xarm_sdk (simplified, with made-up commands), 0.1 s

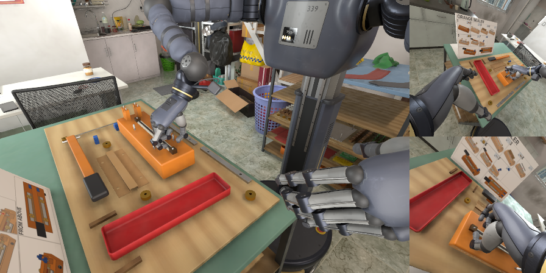R 532 -83 91, 0 0 -100, 100 2 0, 16, tips 17 25 107, 17 69 107, 7 43 74, -10 41 66, -22 39 60. L 517 298 255, -36 -74 -57, -93 31 18, 96, tips 15 12 123, 21 -106 124, 4 -106 125, -13 -107 122, -28 -104 102. Base. Camera 766 371 441, -51 -67 -54, -78 63 -3
right.set_servo_cartesian([531.6, -82.6, 91.4, -180.0, -0.1, 91.0])
right.set_gripper_position(145)
right.move_thumb(16.8, 24.8, 106.5)
right.move_index(17.0, 69.2, 107.4)
right.move_middle(6.6, 43.1, 74.4)
right.move_ring(-10.1, 40.5, 66.0)
right.move_little(-21.7, 38.8, 59.6)
left.set_servo_cartesian([516.9, 297.6, 255.4, 162.2, -53.4, -93.8])
left.set_gripper_position(850)
left.move_thumb(15.0, 12.0, 123.1)
left.move_index(21.1, -105.7, 124.2)
left.move_middle(4.0, -106.2, 125.3)
left.move_ring(-12.5, -106.9, 121.5)
left.move_little(-28.1, -104.4, 102.2)
base.move(0.0, 0.0, 0.0)

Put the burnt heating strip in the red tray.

right.set_servo_cartesian([531.4, -82.8, 79.0, -180.0, -0.1, 93.3])
right.set_gripper_position(126)
right.move_thumb(16.7, 26.9, 106.0)
right.move_index(16.9, 67.4, 106.9)
right.move_middle(6.6, 43.1, 73.5)
right.move_ring(-10.2, 40.6, 65.1)
right.move_little(-21.1, 39.3, 58.6)
left.set_servo_cartesian([517.0, 297.7, 255.3, 162.2, -53.4, -93.8])
